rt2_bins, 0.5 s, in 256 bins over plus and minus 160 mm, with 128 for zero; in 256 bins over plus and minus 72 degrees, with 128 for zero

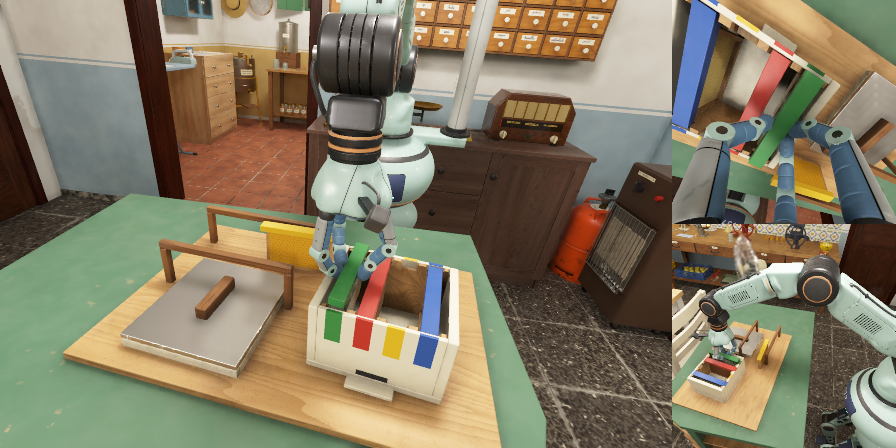R 635 -36 125, 1 3 -100, -15 -99 -3, 15, tips 0 -22 146, 8 9 143, -9 9 143. Base. Camera 1016 -17 391, -88 -9 -47, -14 99 7

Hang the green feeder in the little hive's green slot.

0 126 129 128 128 128 128 254 128 124 130 130 131 130 126 131 130 128 128 128
